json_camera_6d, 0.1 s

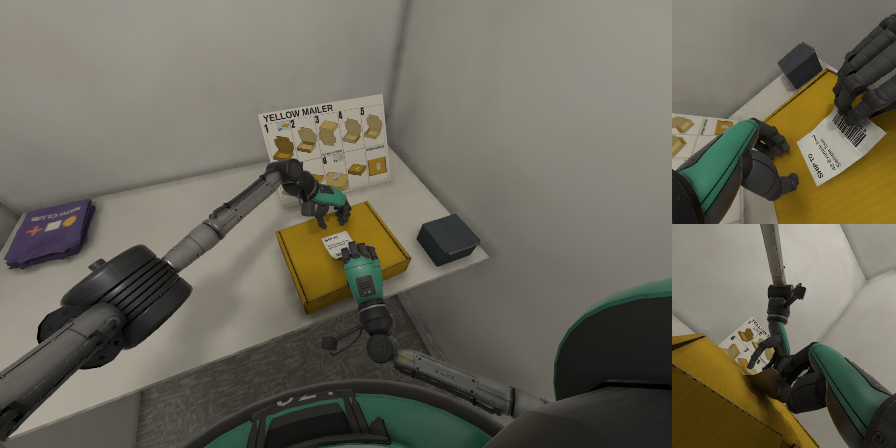R 33 77 614, -11 -34 93, -22 -91 -36, 0, tips 16 45 121, 21 56 124, 4 57 124, -13 55 122, -28 57 109. L -9 -3 695, -1 65 76, -93 28 -25, 35, tips 15 -22 124, 21 -71 125, 4 -72 126, -12 -72 122, -27 -73 109. Base. Head -11 49. Camera 626, 0 -64 -77
{"right": {"position": [0.033, 0.077, 0.614], "rotation": [-0.970, 0.243, -0.020, -0.220, -0.908, -0.357], "gripper": 0.000, "thumb": [0.016, 0.045, 0.121], "index": [0.021, 0.056, 0.124], "middle": [0.004, 0.057, 0.124], "ring": [-0.013, 0.055, 0.122], "little": [-0.028, 0.057, 0.109]}, "left": {"position": [-0.009, -0.003, 0.695], "rotation": [0.378, 0.705, -0.600, -0.926, 0.283, -0.251], "gripper": 0.035, "thumb": [0.015, -0.022, 0.124], "index": [0.021, -0.071, 0.125], "middle": [0.004, -0.072, 0.126], "ring": [-0.012, -0.072, 0.122], "little": [-0.027, -0.073, 0.109]}, "base": [0.000, 0.000, 0.000], "head": [-0.200, 0.849]}

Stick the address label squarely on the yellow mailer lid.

{"right": {"position": [0.032, 0.075, 0.619], "rotation": [-0.973, 0.230, -0.009, -0.212, -0.911, -0.355], "gripper": 0.000, "thumb": [0.017, 0.052, 0.118], "index": [0.020, 0.051, 0.122], "middle": [0.004, 0.055, 0.123], "ring": [-0.013, 0.054, 0.122], "little": [-0.028, 0.055, 0.109]}, "left": {"position": [-0.006, 0.000, 0.689], "rotation": [0.377, 0.705, -0.601, -0.926, 0.282, -0.251], "gripper": 0.035, "thumb": [0.016, -0.022, 0.124], "index": [0.021, -0.071, 0.125], "middle": [0.004, -0.072, 0.126], "ring": [-0.012, -0.072, 0.122], "little": [-0.027, -0.073, 0.109]}, "base": [0.000, 0.000, 0.000], "head": [-0.200, 0.849]}
